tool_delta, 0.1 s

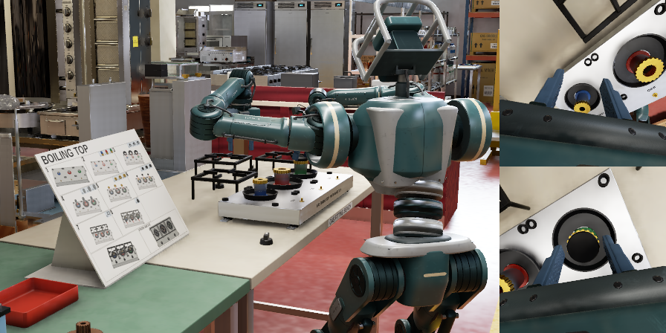R 178 414 2424, -24 95 19, 63 0 78, 58. L -27 350 2210, -1 100 0, 96 1 26, 55. Base. Camera 1362, 0 18 98, 100 0 0

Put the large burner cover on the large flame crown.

R501500498500500500500 L501498500500500499514 B500500500
